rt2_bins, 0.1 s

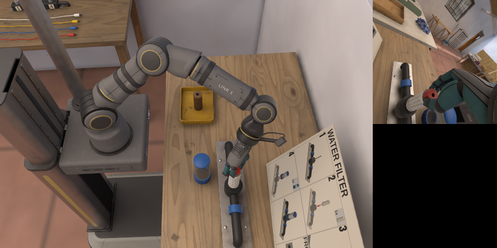R 464 -171 176, 1 0 -100, -74 -67 0, 20, tips 14 21 104, 18 53 105, 4 54 105. Base. Camera 364 -583 1053, -4 55 -83, 100 -2 -6

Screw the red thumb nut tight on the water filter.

0 128 128 128 128 128 94 240 127 125 129 128 131 129 128 129 128 128 128 128
